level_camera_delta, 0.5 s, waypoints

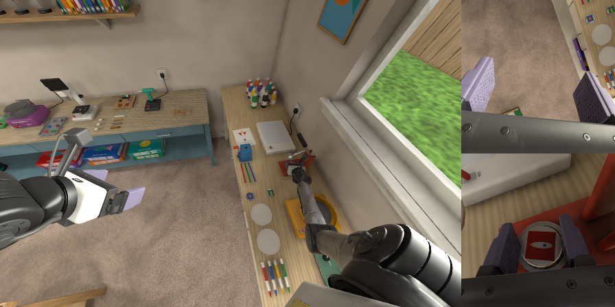R 395 850 513, 5 48 87, 100 0 -5, 48. L -251 323 134, 15 84 53, 93 7 -37, 94. Base. Camera 913, 0 82 57, 100 0 0

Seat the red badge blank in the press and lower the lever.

R501504500500500500510 L500500500 B500500500
